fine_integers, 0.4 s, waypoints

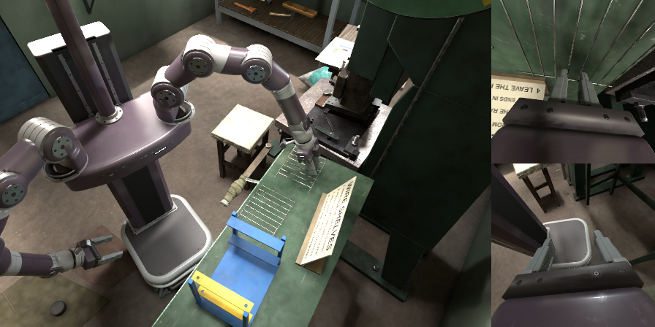R 154 -215 662, -4 82 -57, 100 5 0, 75. L 436 545 839, 40 16 -90, -37 93 0, 24. Base. Camera 835 -116 1786, -48 39 -79, 62 79 1
15378,-21510,66151,-15981,-16739,-8333,7519,43581,54469,83921,-5046,26515,1138,2362,0,0,0

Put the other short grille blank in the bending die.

15372,-21512,66151,-15979,-16739,-8339,7519,39664,54251,88564,-4817,26567,1071,0,2,-5,-1
